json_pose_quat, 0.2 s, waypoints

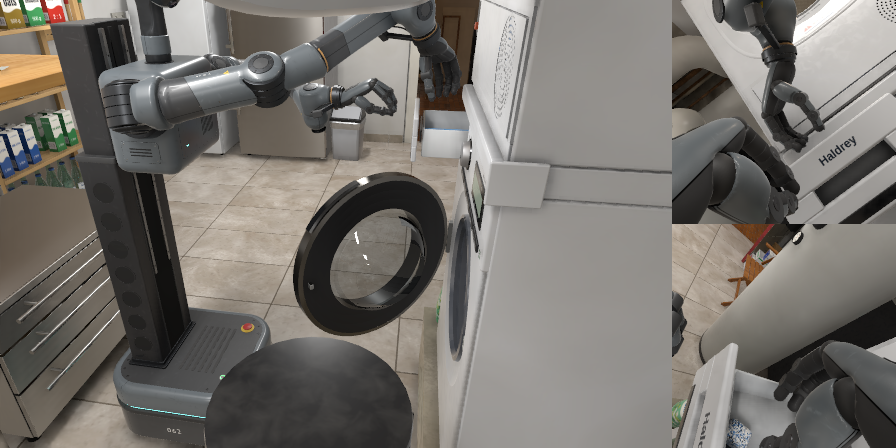R 730 82 1111, 18 -10 -98, 47 88 0, 36, tips 17 20 124, 26 73 125, 6 73 124, -15 74 121. L 615 134 1052, 85 -6 -53, -53 4 -85, 0, tips 16 -41 123, 24 -52 124, 6 -50 124, -13 -51 121. Camera 682 -1104 1365, -15 87 -47, 99 17 0
{"right": {"position": [0.730, 0.082, 1.111], "rotation": [0.098, 0.243, 0.965, -0.027], "gripper": 0.036, "thumb": [0.017, 0.020, 0.124], "index": [0.026, 0.073, 0.125], "middle": [0.006, 0.073, 0.124], "ring": [-0.015, 0.074, 0.121]}, "left": {"position": [0.615, 0.134, 1.052], "rotation": [0.332, -0.593, 0.642, -0.355], "gripper": 0.000, "thumb": [0.016, -0.041, 0.123], "index": [0.024, -0.052, 0.124], "middle": [0.006, -0.050, 0.124], "ring": [-0.013, -0.051, 0.121]}}

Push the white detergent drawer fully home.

{"right": {"position": [0.699, 0.059, 1.114], "rotation": [0.104, 0.238, 0.965, -0.029], "gripper": 0.024, "thumb": [0.016, 0.026, 0.123], "index": [0.025, 0.066, 0.124], "middle": [0.006, 0.068, 0.124], "ring": [-0.015, 0.069, 0.121]}, "left": {"position": [0.625, 0.129, 1.051], "thumb": [0.017, -0.043, 0.123], "index": [0.024, -0.050, 0.124], "middle": [0.006, -0.051, 0.124], "ring": [-0.012, -0.051, 0.121]}}
